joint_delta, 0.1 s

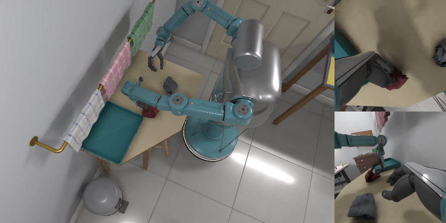R joints 105 37 -139 81 -149 -44 -71, 512 -103 891, -42 72 -55, 80 58 15, 27, tips 15 26 124, 21 67 125, 4 68 125. L joints 88 1 -92 21 95 -102 18, 516 136 850, -88 6 -47, -47 3 88, 4, tips 15 -32 125, 22 -51 126, 5 -51 126. Torso joints 258. Base. Camera 464 761 2213, -3 -41 -91, -99 -14 10

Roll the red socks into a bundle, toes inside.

R500500500500500500500501t500499500i500500500m500500500 L494503504505506474504496t501486496i499507497m500504498 B500500500
